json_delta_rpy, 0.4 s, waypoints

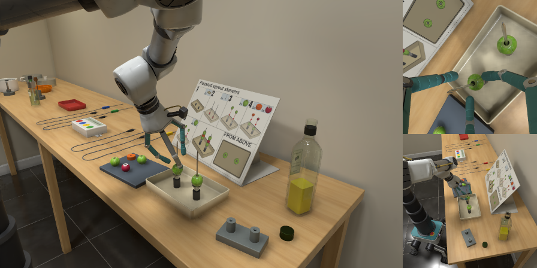R 488 55 101, 40 22 -89, -78 -43 -45, 45, tips 0 -29 200, 25 15 199, -25 14 200. Camera 288 -672 474, 33 87 -36, 93 -36 0

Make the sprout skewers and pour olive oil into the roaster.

{"arm": {"position": {"x": -33.9, "y": 31.3, "z": 59.8}, "rotation": {"roll": -0.6, "pitch": 1.5, "yaw": 1.2}, "thumb": {"thumb_x": 0.0, "thumb_y": -0.1, "thumb_z": 0.0}, "index": {"index_x": 0.1, "index_y": 0.2, "index_z": 0.0}, "middle": {"middle_x": -0.1, "middle_y": 0.2, "middle_z": -0.1}}}
